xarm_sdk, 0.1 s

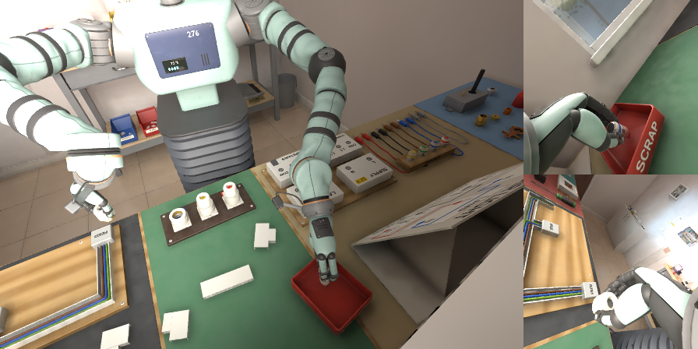R 491 -253 162, 0 0 -100, -63 -78 0, 28, tips 13 18 104, 18 58 105, 3 59 105. L 715 164 50, 31 -3 -95, -95 10 -31, 15, tips 12 -24 104, 17 -51 106, 3 -51 105. Base. Camera 946 19 584, -71 13 -69, 27 96 -9
right.set_servo_cartesian([490.8, -253.2, 161.7, -179.9, 0.1, -39.2])
right.set_gripper_position(293)
right.move_thumb(13.1, 18.3, 104.3)
right.move_index(18.1, 58.0, 105.0)
right.move_middle(3.3, 59.4, 104.8)
left.set_servo_cartesian([714.7, 164.5, 50.1, -161.9, 0.3, -95.9])
left.set_gripper_position(155)
left.move_thumb(11.8, -23.7, 104.4)
left.move_index(17.2, -50.9, 105.7)
left.move_middle(3.2, -50.9, 105.0)
base.move(0.0, 0.0, 0.0)

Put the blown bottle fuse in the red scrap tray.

right.set_servo_cartesian([490.9, -253.1, 161.7, -179.8, 0.1, -39.2])
right.set_gripper_position(134)
right.move_thumb(14.0, 39.1, 98.4)
right.move_index(17.4, 46.5, 102.0)
right.move_middle(3.7, 52.0, 102.5)
left.set_servo_cartesian([714.6, 164.6, 50.7, -161.9, 0.3, -95.9])
left.set_gripper_position(0)
left.move_thumb(11.8, -27.1, 103.4)
left.move_index(17.2, -47.9, 104.7)
left.move_middle(3.2, -49.4, 104.5)
base.move(-0.1, -0.1, 0.0)
